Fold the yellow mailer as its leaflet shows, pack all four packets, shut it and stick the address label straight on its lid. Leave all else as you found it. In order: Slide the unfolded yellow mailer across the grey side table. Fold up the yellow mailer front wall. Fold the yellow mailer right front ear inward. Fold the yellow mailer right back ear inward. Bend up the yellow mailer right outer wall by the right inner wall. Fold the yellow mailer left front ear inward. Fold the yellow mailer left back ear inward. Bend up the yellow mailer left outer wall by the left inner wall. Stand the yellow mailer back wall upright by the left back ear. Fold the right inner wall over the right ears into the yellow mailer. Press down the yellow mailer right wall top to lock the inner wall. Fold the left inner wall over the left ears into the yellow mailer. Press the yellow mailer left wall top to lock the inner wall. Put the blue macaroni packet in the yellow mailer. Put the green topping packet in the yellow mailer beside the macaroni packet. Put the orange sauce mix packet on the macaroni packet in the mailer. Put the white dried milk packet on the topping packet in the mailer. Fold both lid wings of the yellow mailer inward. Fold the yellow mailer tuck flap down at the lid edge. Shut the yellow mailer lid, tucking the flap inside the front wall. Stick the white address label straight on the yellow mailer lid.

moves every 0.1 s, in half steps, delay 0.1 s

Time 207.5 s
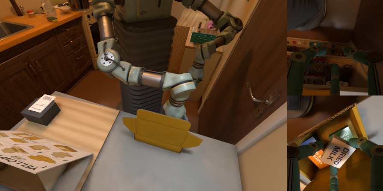C546 R536640338500600500523500403062t500465645i537518646m463517646e471579366 L578646410500600500595500531042t500529646i524486647m475485647e627572458

R496544502
R496568502
R498576501
R498570501
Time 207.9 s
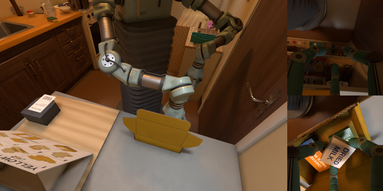C546 R536645338500600500523500403062t500465645i537518646m463517646e472581368 L578646410500600500595500531042t500529646i524486647m475485647e627572458

R497558503
R497536503t500497500i494500499m506500499
R497520503t500491501i500504500m500504500
Rt500488501i503506500m496506500
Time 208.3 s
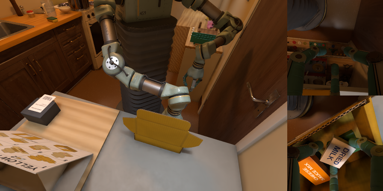C546 R536654338500600500523500403062t500465645i537518646m463517646e474585371 L578646410500600500595500531042t500529646i524486647m475485647e627572458

Ri504506500m496506500
Rm497505500
Ri503503500m498502500
Rm499500500
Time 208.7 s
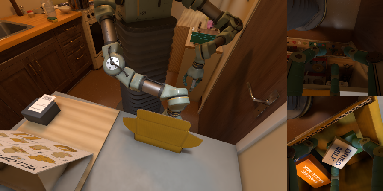C546 R536656338500600500523500403077t500453646i540523646m459523646e474586371 L578646410500600500595500531042t500529646i524486647m475485647e627572458

hold
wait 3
R494496502
Ri501500501
hold
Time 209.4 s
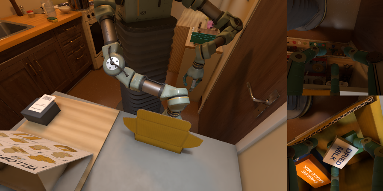C546 R536656338500600500523500403080t500452646i542525646m458524646e474586371 L578646410500600500595500531042t500529646i524486647m475485647e627572458

Ri499499500
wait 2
R498468501
R498442501
R498440501
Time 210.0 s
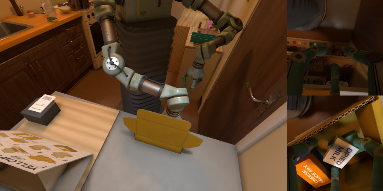C546 R535656338500600500523500403080t500452646i542524647m458524646e473586371 L578646410500600500595500531042t500529646i524486647m475485647e627572458

R496458502
hold
hold
hold
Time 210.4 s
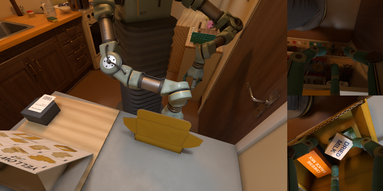C546 R535649338500600500523500403080t500452646i542524647m458524646e472583369 L578646410500600500595500531042t500529646i524486647m475485647e627572458

hold
R499466503
R496438506
R489422522
R480426541
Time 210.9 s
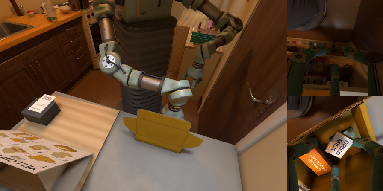C546 R535647338500600500523500403080t500452646i542524647m458524646e471582368 L578646410500600500595500531042t500529646i524486647m475485647e627572458

R465448573
R452468595
R442484617
R437494627
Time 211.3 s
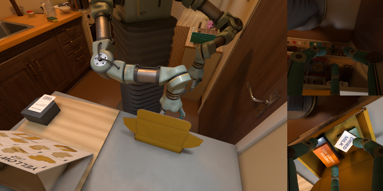C546 R532637346500600499523499403080t500452646i542524647m458524646e463580365 L578646410500600500595500531042t500529646i524486647m475485647e627572458

R434496635e432514508
R438498629e441514509
R453498597
R472498559
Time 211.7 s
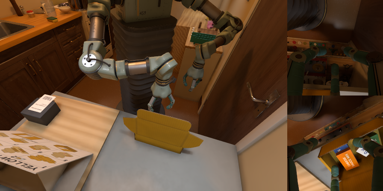C546 R524636362500600499523499403080t500452646i542524647m458524646e452581366 L578646410500600500595500531042t500529646i524486647m475485647e627572458

R486498525
hold
hold
hold
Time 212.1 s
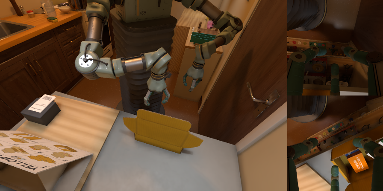C546 R519636372500600500523500403080t500452646i542524647m458524646e449582366 L578646410500600500595500531042t500529646i524486647m475485647e627572458

B500499499
B503495490
B508487473
B513477454
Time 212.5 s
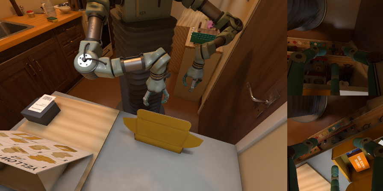C546 R517636371500600500521500402080t500452646i542524647m458524646e448582366 L577646408500600499596500529042t500529646i524486647m475485647e627572457

B516469441
B517466435
B517467437
B514473447
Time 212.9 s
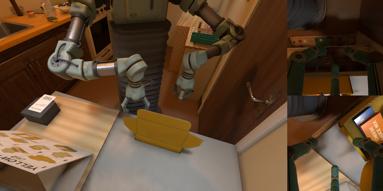C546 R490637357500600500505500400080t500452646i542524647m458524646e424582365 L555646384500600500599500513042t500529646i524486647m475485647e614572427

B510482463
B504492483
hold
hold
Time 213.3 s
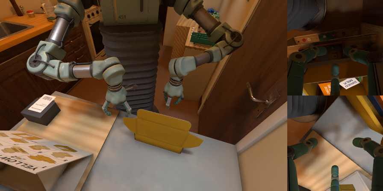C546 R475636353501600500496500400080t500452646i542524647m458524646e407582366 L542646374501600500600499504042t500529646i524486647m475485647e603572408

hold
hold
hold
hold
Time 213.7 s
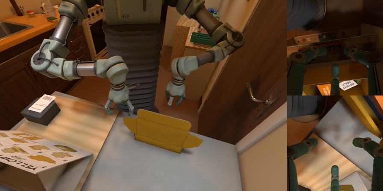C546 R477636354500600500497500400080t500452646i542524647m458524646e407582367 L544646375500600500600500504042t500529646i524486647m475485647e604572408

hold
hold
hold
hold
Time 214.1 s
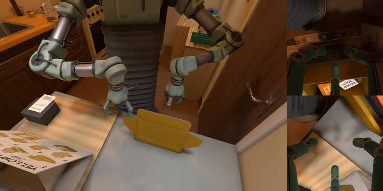C546 R476636353500600500497500400080t500452646i542524647m458524646e407582367 L543646375500600500600500504042t500529646i524486647m475485647e603572408

hold
hold
hold
R499460503 L499460503
